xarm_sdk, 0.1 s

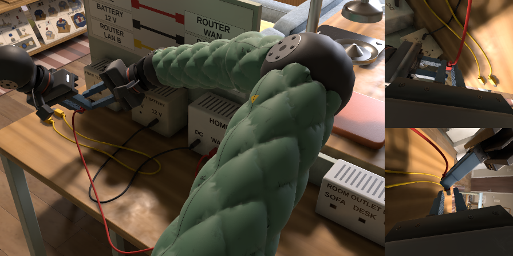R 687 389 105, -43 75 -50, -25 44 86, 24. L 655 382 104, 66 -15 -74, -41 75 -51, 14. Base. Camera 89 -380 721, 64 49 -60, 62 -79 1
right.set_servo_cartesian([686.9, 389.2, 104.8, 120.2, 0.1, -150.4])
right.set_gripper_position(184)
left.set_servo_cartesian([654.9, 382.0, 104.4, -145.2, 25.6, -134.5])
left.set_gripper_position(107)
base.move(0.0, 0.0, 0.0)

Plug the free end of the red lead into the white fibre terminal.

right.set_servo_cartesian([695.7, 355.8, 122.9, 120.9, 1.6, -152.3])
left.set_servo_cartesian([664.9, 393.5, 95.5, -149.5, 27.9, -140.5])
left.set_gripper_position(0)
base.move(-0.1, 0.0, 0.0)
